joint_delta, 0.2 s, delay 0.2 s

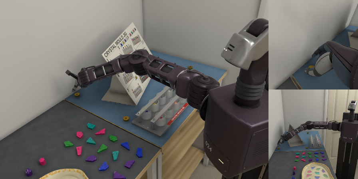R joints 95 75 -119 56 49 -56 143, 442 -723 58, 53 -35 -77, -56 -83 -1, 23, tips 13 15 104, 13 64 105, 5 37 62, -8 34 56, -17 33 50. Torso joints 614. Base. Camera 488 396 759, -25 -78 -57, -94 35 -6

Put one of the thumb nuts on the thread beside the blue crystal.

R480494499493502513514501t500501500i500500500m500500499r500499500l500500500 B500500500
